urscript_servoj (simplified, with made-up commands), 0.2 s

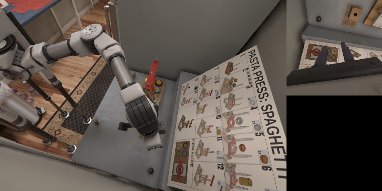R joints -31 107 90 82 89 84 -77, 873 -99 242, 30 5 -95, -41 91 -8, 39. Torso joints 607. Camera 834 -251 753, -10 54 -84, 96 27 6
servoj([-0.5423, 1.8598, 1.5712, 1.4258, 1.5504, 1.4594, -1.3363])
rq_move(165)
set_torso([0.607])

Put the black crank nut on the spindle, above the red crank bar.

servoj([-0.4909, 1.7958, 1.6228, 1.4436, 1.6450, 1.3475, -1.1922])
